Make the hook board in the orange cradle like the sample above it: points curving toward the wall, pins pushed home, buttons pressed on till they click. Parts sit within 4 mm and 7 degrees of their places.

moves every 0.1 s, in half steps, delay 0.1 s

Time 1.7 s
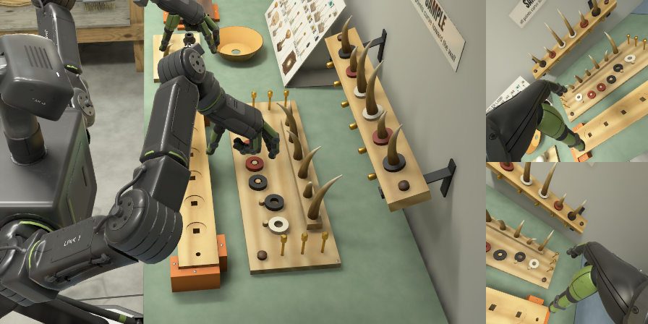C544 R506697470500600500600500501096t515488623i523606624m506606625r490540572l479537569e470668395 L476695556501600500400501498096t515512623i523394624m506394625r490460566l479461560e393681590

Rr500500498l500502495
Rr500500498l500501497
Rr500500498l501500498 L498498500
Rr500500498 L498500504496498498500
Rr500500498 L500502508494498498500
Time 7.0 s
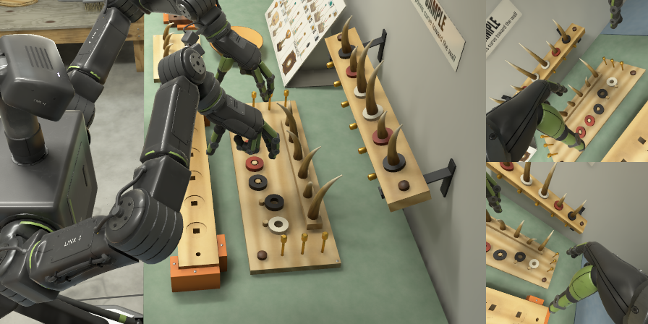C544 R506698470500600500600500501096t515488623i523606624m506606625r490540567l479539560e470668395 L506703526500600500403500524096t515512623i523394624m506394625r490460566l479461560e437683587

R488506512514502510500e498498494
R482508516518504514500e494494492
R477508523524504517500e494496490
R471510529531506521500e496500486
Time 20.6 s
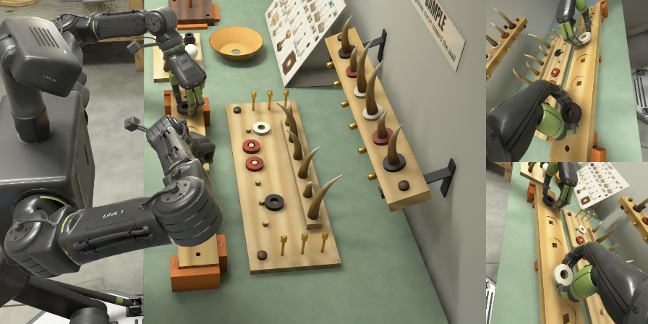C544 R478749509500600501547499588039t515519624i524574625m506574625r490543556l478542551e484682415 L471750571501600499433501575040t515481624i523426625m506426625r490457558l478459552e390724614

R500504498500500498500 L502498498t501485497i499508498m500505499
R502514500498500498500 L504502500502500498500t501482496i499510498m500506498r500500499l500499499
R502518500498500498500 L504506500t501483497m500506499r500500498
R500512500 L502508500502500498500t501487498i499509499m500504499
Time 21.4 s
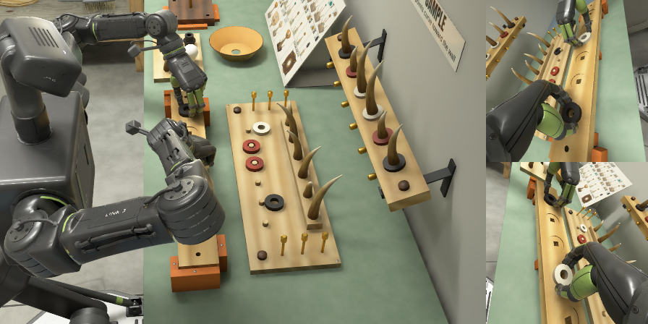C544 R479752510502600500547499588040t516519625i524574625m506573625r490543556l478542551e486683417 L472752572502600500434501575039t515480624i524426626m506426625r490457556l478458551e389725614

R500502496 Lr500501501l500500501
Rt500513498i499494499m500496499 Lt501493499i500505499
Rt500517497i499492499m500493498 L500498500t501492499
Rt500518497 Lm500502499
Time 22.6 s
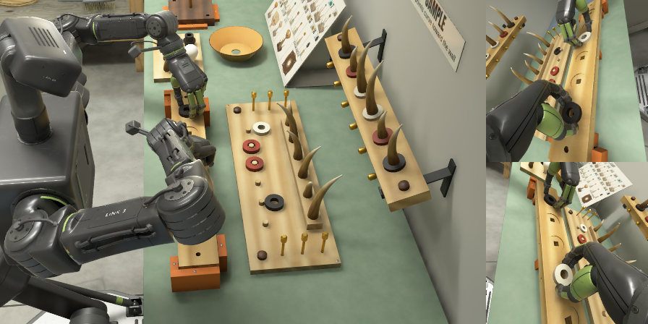C544 R479752510502600500547499588042t515519624i524576625m506575625r490543556l478542551e486683416 L472752571502600500433501575043t515482624i524424625m506425625r491458557l478458552e389725614

Rt500492500i499507500r500500504l501498505 Lt500507500i500495500m500495500r500501504l500502504
Rt500493500i499506500r500499503l500499503 Lr499501504l500501503
Rt499495500r500497504l501498503 Lt500501500m500499500r499500504l501502505
R500492498r500498504l501498503 L500490498t500499500r500500503l501501504
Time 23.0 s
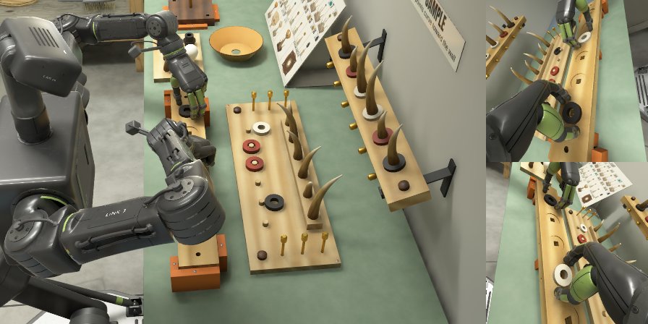C544 R479753510502600500547499588055t515512624i523583625m506581625r490542560l478540555e486683416 L472752572502600500434501575055t515489624i524419625m506419625r490459562l478460555e389725614

R500478498r500498504 L500478498r500500502l501501503
R502454500t500501500i500498500r500500502l500500502 L508460498r500500502
R504432500t500502500r500500502e478464493 L524444495500498500500l500500501
R524440511500504500500l500500501 L552454493500494500500r500501501
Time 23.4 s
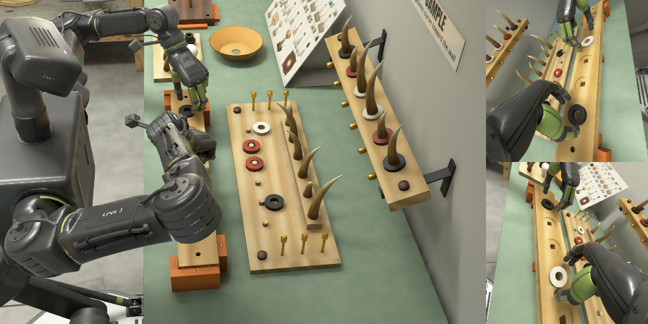C544 R479746510502600500547499588057t515510624i523583625m506582625r490540564l479539558e484681415 L473746571502600500433501575054t515488624i524418625m506419625r490459565l479461559e391723614

R557472533500508500500t500502500l500500502 L582486492500492500500r500501501
R581508548500510502500i500499500r500501501 L602514491500490502500
R591530552500512502500 L608528493500490502500e584444492
R589540550502514500500 L608530491500490500500e584448486
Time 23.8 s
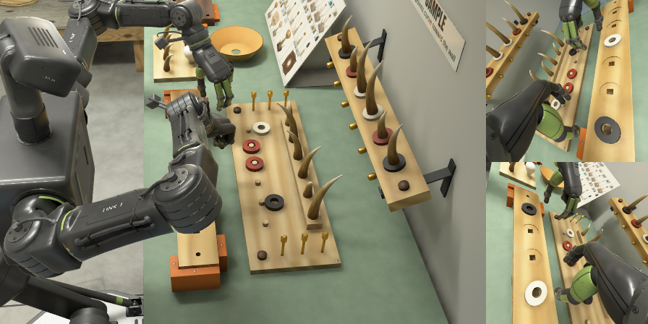C544 R492742518501600500553500585055t515512624i523582625m506582625r490540566l478539560e484680420 L492744570501600500429500570054t515488624i524418625m506419625r490460566l479461560e405712615

R583542548502512498500 L602528491500488498500
R575540544502510498500e513536556 L592532492500490498500
R567544538502510498500 L582536492500492498500
R549542529502508498500 L562536494500492498500
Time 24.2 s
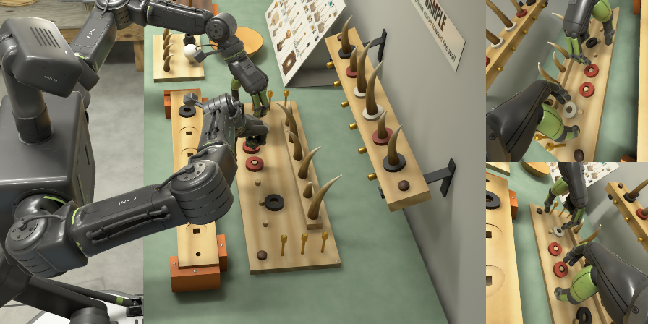C544 R510751528501600500560500580054t515512624i523581625m506582625r490541566l478539560e488688432 L514752569500600500424500565054t515488624i524418625m506419625r490460566l479461560e424703611

R528534515 L534532495
R512520506502502498500 L514520498
R502508500 L502506498
R498500498
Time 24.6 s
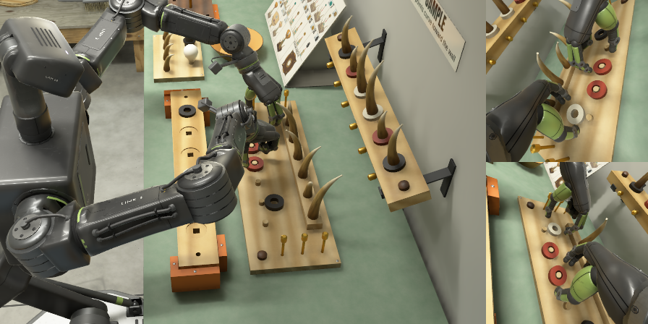C544 R516758532501600500562499578054t515512624i523581625m506582625r490541566l478539560e490694437 L521758568500600500422500563054t515488624i524418625m506419625r490460566l479461560e432703608

R498498498500500500500
hold
R498498498
R496504498 L500504498
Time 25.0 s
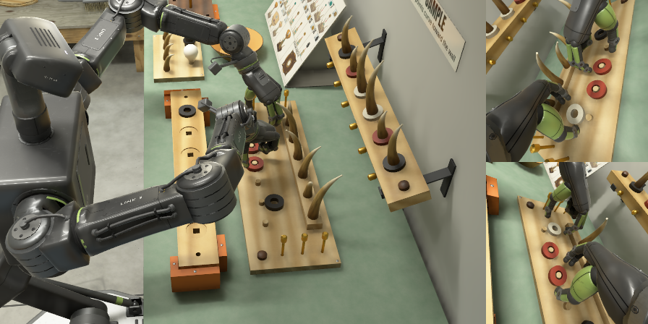C544 R516758532501600500562499578054t515512624i523581625m506582625r490541566l478539560e490694437 L521758568501600500422501563054t515488624i524418625m506419625r490460566l479461560e432703608

R496514498 L498514498500498498500
R498522500 L498522498e500500500
R498522500 L498524498502500498500
R498516498 L500516498
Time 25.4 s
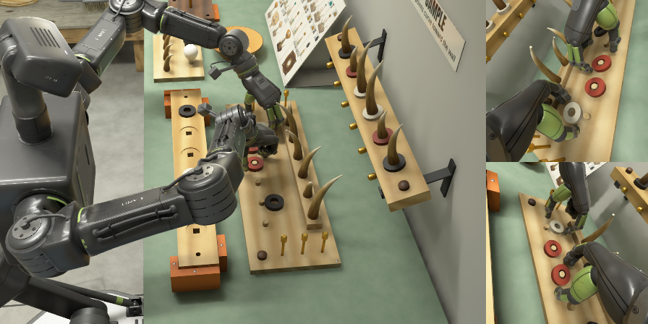C544 R516762532501600500562499578054t515512624i523581625m506582625r490541566l478539560e491696438 L521762568502600500422501562054t515488624i524418625m506419625r490460566l479461560e432704608

L498508498
R498500498
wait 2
Rt500505500i500495500m500495500 Lt500495500i500505500m500505500
hold
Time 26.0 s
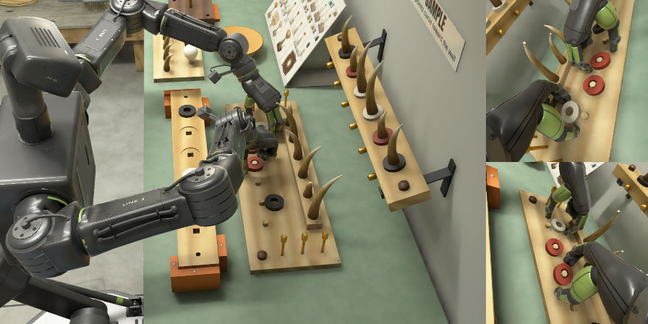C544 R516764532501600500562499578054t515512624i523581625m506582625r490541566l478539560e491697438 L521764568502600500422501562054t515488624i524418625m506419625r490460566l479461560e432704608

Rt500505500i500495500m500495500 Lt500495500i500505500m500505500
Rt500504500i500495500m500495500 Lt500496500i500505500m500504500
Rt500499500i501500500m500499500 Lt500496500
Rt501510499i500495499m500496499r500500499l501501499
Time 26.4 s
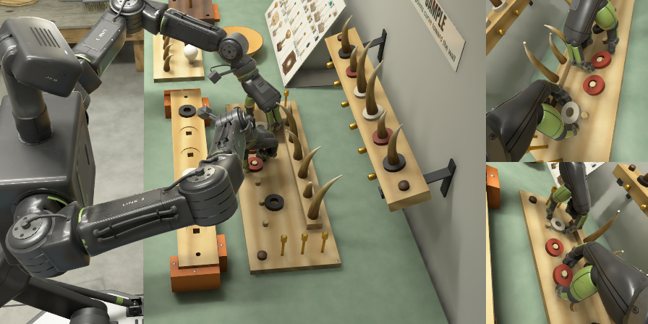C544 R516764532501600500562499578043t515518624i523575625m506575625r490541566l478539560e491697438 L521764568502600501422501562044t515484625i524425626m506425625r490460566l479461560e432704608

Rt502525494i499488497m500489496r500500497l501500497 Lt501484497i499507498m500506498r500500498l500500498
Rt503536489i498482496m500483495l501500497 Lt502473493i498512497m500512496r500500497l501500497
R498488498t502530491i498484496m500485495r500500497l501500497 Li498512497r500500497
R498474498t502526493i498485497m500486496r500500497l501500497 Lt502478495i499513498r500500497l501499497
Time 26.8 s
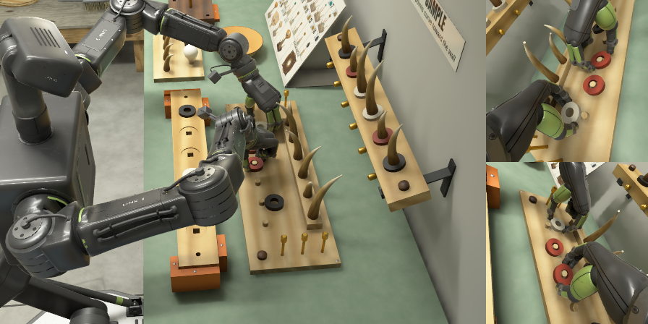C544 R516764532501600500562499578038t515521624i524574625m506574624r490540564l479539557e491697438 L521764568502600501422501562038t515480624i524427625m506427625r490460564l479461558e432704608

R492456488500496500500t501521495i499488498m500490497e496478488 L498488498t502482496i499510498m500509498r500500497
R479444473500490500500t501515497i499491499m500492499r500500497l500500498e493466468 L498472498t501486497i499509498m500508498r500500497l500500498
R461446451502480500500t501511498i499494499m500495499l500500498e495470442 L490454488500504500500t501489498i499507499m500506499r500500497l500500498
R444458429500468500500t501508499i499495499m500496499r500501497l500500498e496482416 L471442475500512500500t501492499i499505500m500504500l500500498
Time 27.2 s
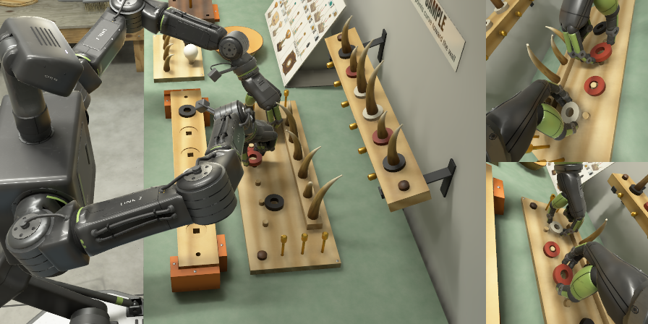C544 R514756530501600500560499580038t515520624i524573625m506574625r490540560l479539554e490692434 L521761568502600500422501562038t515480624i524427625m506427625r490460560l479460555e432703608

R434470416500462500500t500505499i499496499m500497499l500501498e496494404 L449444455500522500500t501493499i499504499r500499498l500499498
R428478410500458502500t500504500i499497500m500498500l500501499e491504400 L428458440500530500500t501494499i499504499m500503499
R424482408500456502500i499498500r499501500l500502500 L416472430500538502500t500496499i499503499m500502499r500498500l500499500
R424484408500458502500t501508499i499496500m500496499l500501501 L410478424500540502500r500499501l500500501
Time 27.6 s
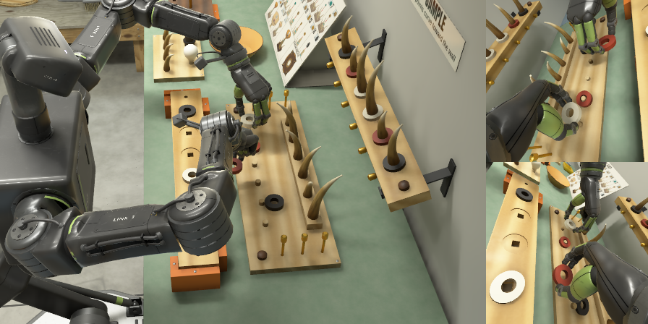C544 R501749513501600501536498593040t515519624i524574625m506574625r490541558l479540552e488690414 L511751560502600500432501573040t515482624i524427625m506427626r490459558l479460552e427701610

R428488412498460502500l500501500 L408480420500542502500t500492499i500504500m500503499
R434496418498462502500t500507499i500497499m501497499 L406482420498542502500t501487498i500506499m500505498
R448506435500470502500t500505499m501498499 L410486426498540502500t501483497i499508499m500507498r499499499l500499499e494494500
R467516461500480502500t500504499r500500501l501499501 L418494432498538502500t501485497r499499498e500490498
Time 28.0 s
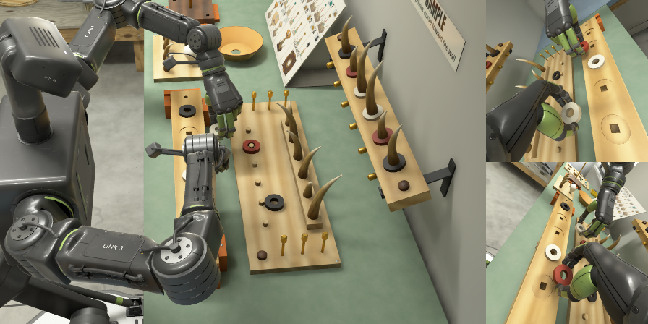C544 R485746494501600501507498600040t515519625i524574626m506573625r490542558l478541552e483695394 L491747543502600500458501591039t515482624i524427625m506428625r490458559l478460553e423702611

R481518480t500506499l501499502 L435504444500530502500t501486498i499507499m500506499l500499498
R492510492498496500500t500510498i499496499m500496499l500500501 L459516463500518502500t501488499r500499498
Rt501515497i499493499m500494498r500501499l500501499 L479516481498510500500t501490499i499506499m501505499
R500498500500500502500t501516497m500493498r500501498 L492508492498504500500t501491499i499505499m501504499
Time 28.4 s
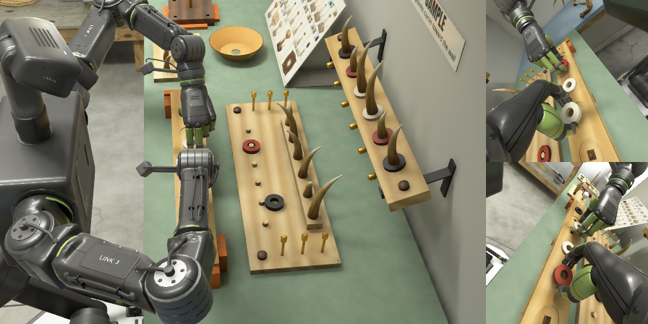C544 R480750489501600501498499600040t515519624i524574625m506574625r490542559l479541554e482698389 L477748532501600500478500598039t515481624i524427625m506428625r490457557l478458551e424701611

Ri499492499r500501498l500501498 Lt501493499i499503499m500503499
R498498498500500500500t501514498r500501498 Lt500495499m500502499r500501501l501501501
Ri499493499 Lt500496500i499502500r500501503l501501502
R498504498t501513498m500494499 L498504498r500501503l501501503
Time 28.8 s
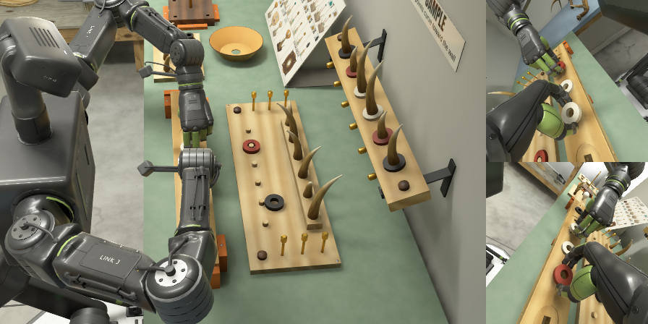C544 R481750489500600501498499600039t515520624i524573625m506573625r490543557l478542551e482698389 L476749531501600499480501598040t515482624i524427625m506427625r490457556l478458551e424701611

R500512500t501511498i499494499m500495499 L498514498t500491499i499505500m500504500
R500514500498500500500t501509498i499495499m500496499e502498504 L498518498t501490498m500504499r500500499l500500499
R500510498t501508498i499496499 L500512498t500492498i500504499m500503499
R498502500t501508499 Lt500495499i500503499m500502499r500500499l500500499
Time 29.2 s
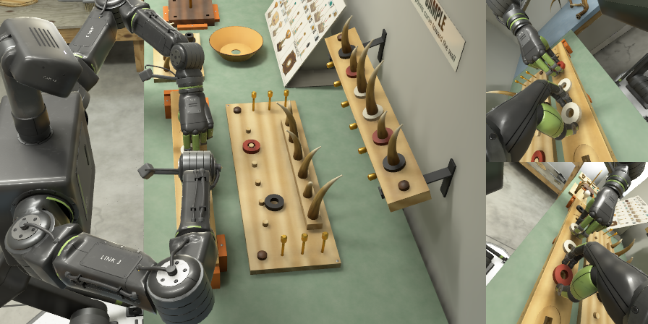C544 R481752489500600501497499600039t515519624i524573625m506574625r490543556l478542551e482699389 L476752531501600499480501598039t515482625i524427626m506427625r490458559l479459554e424702611

R498500502t501510499i499495499 L500502494t500496500r500500501l501500501
Rt501514498i499493499m500494499 Lt500493499i499504499m500503499
Rt502515497m500493498 L498502498t501487498i499505499m500505499r499500500
R500500498 Lt501485498i499505499r500499498l500499499
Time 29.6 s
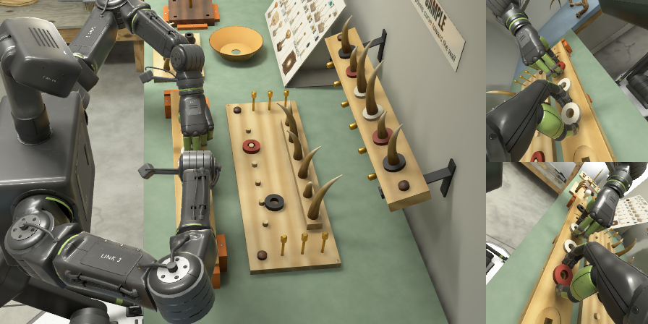C544 R481752489500600500497500600039t515519624i524573625m506573625r490543556l478542551e483699390 L477752530501600500480501598041t515483624i524428625m506428625r490458559l479459553e425702611

Rt501513498m500494499 Li499506499l500499498
R498500496t501511498i499494499 L498502498t501487498i499505499r500499498
Rm500495499 Lt501488498
Rt500510499 Lt501490498i499504499m500503499r500500499l500500499
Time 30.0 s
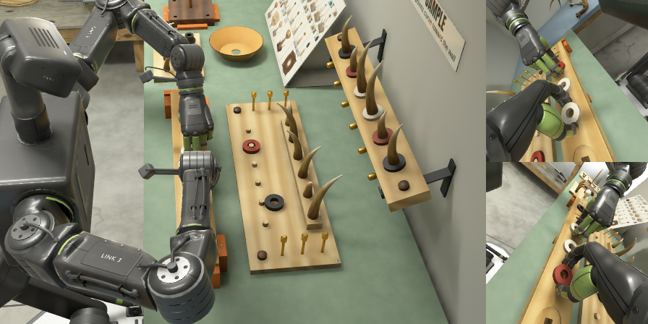C544 R481753489500600500497500600039t516520624i524574625m506574625r490543556l478542551e483699390 L477752530501600500480500598039t515482624i524428625m506428625r490457557l478458552e425702611

L500498498500500500500t501490499
hold
Ri499495499 Lt500490499
L498498498
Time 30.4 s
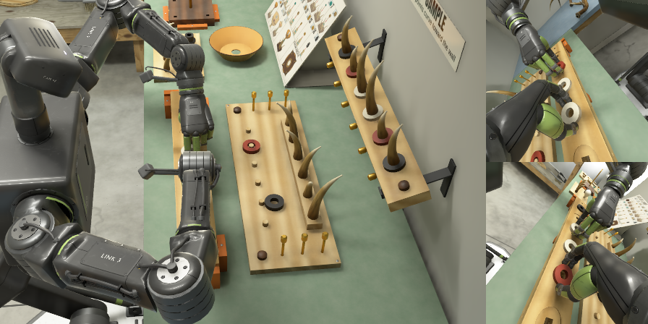C544 R481752489500600500497500600039t516520624i524574625m506574625r490543556l478542551e482699390 L477752530501600500480500598039t515482624i524427625m506428625r490457556l478458551e425702611

Rt500509499m500496499 Lt500491499i500504500
Rt500504500i500498500m500498500 Lt500496500i500502500m500502500
Rt500499500i500501500m500501500 Lt500501500i500499500m500499500
Rt500497500i500502500m500503500 Lt500503500i500498500m500498500
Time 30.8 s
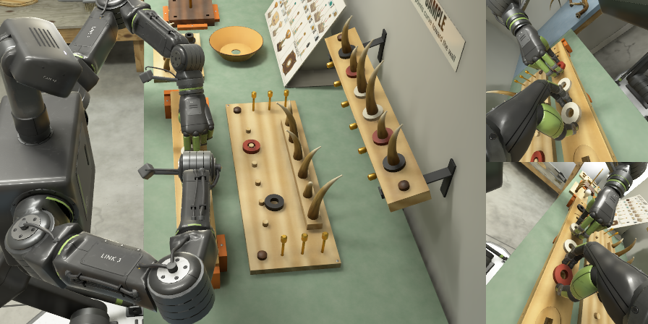C544 R481752489500600500498500600039t515519625i524574625m506574625r490543556l478542551e482699390 L477752530501600500480500598040t515482625i524427625m506427625r490457556l478458551e425702611

Rt500495500i500504500m500505500 Lt500505500i500496500m500496500
Rt500493500i500507500m500507500r500499502l500499501 Lt500506500i499493500m500492500r500502502l500501501
Rt500492500i500505500m500507500r500498506l501498505 Lt500506500m500494500r500501504l501502505
Rm500506500r500499503l500499503 Li500497500r500503505l500501504
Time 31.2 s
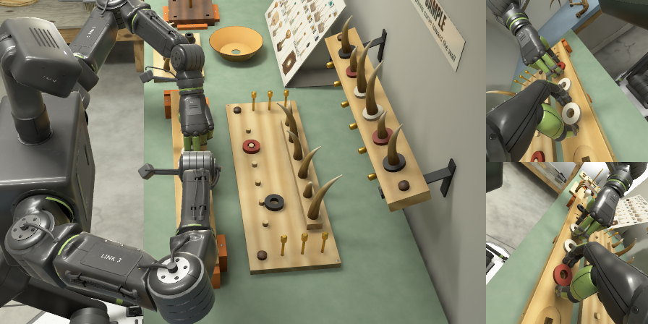C544 R481752489500600500497500600048t515516625i524579625m506578625r490543557l478542551e482699390 L477752530501600500480500598049t515486625i524422625m506422625r490458557l478459551e425702611

Rt499496499i499500500r500497504l501499505 Lt500501500r500501506l500501503
R498490500r500498504l501499504 L498492498t500499500l500500502
R500476500t499500500 L498484498m501500500r500499503
R510456502t500502500m500499500 L498468500r500500502l501500502
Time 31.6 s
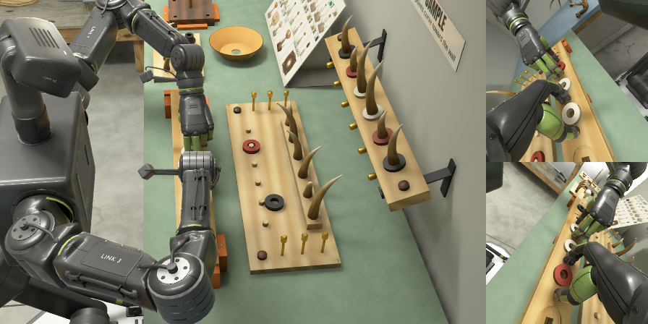C544 R481752489500600500497500600058t515509624i524581625m506584625r490539563l479540557e482698390 L477752530501600500480500598055t515489625i524419625m506419625r490460563l478460556e425702611

R524442505500502500500m500498500r500501502l500500501 L498452500t500499500r500500502
R552458511500506500500t500502500m500497500 L496452502l500500502
R582490516502510500500e513504522 L496464502l500500502
R599516519502512500500m500499500e519516528 L498480502
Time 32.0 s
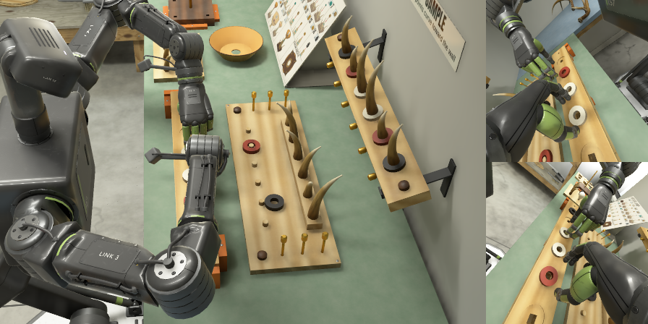C544 R487743491500600500500500600055t515511624i523581625m506582625r490540566l479539559e483696392 L476744531501600500480501598054t515488625i524419625m507419625r490460566l479460558e424700610

R603526519500512498500e523522537
R601530519500512498500e523526539
R597530520502510498500e521526539
R586532518502510498500
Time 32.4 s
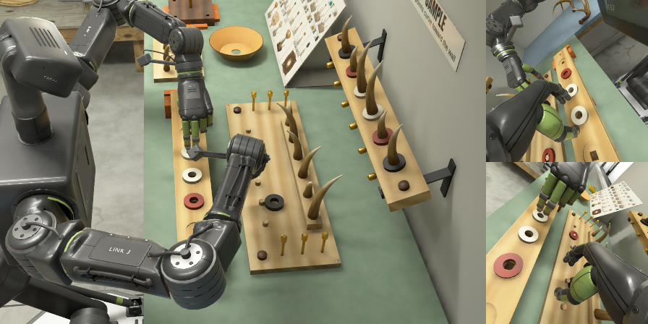C544 R509748495500600501508500600054t515512624i523581625m506581625r490540566l479539559e487700399 L476741531501600500480501598054t515488625i524419625m507419625r490460566l478461559e424700610

R574536514500510498500
R554536509
R530530505502504498500
R510518502502502498500
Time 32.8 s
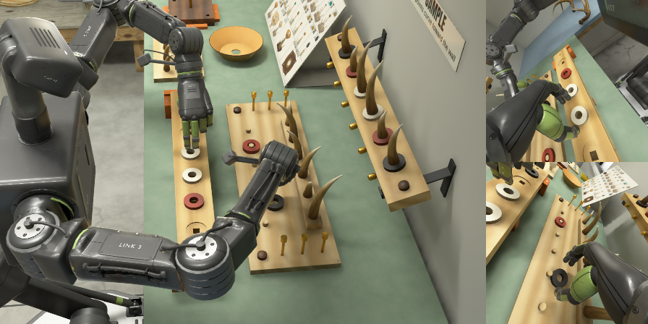C544 R526755499500600501514499599054t515512624i523581625m506581625r490540566l479539559e491707407 L476741531501600500480501598054t515488625i524419625m507419625r490460566l478461559e424700610

R502506498
hold
hold
R498510498
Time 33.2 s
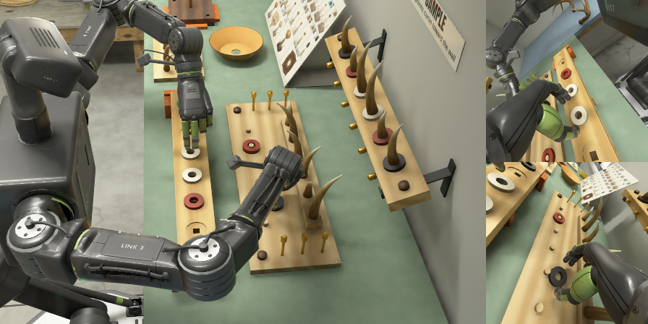C544 R528758499501600501515499599054t515512624i523581625m506581625r490540566l479539559e491708408 L476741531501600500480501598054t515488625i524419625m507419625r490460566l478461559e424700610

R498520496
R498524496
R498522496
R498514498
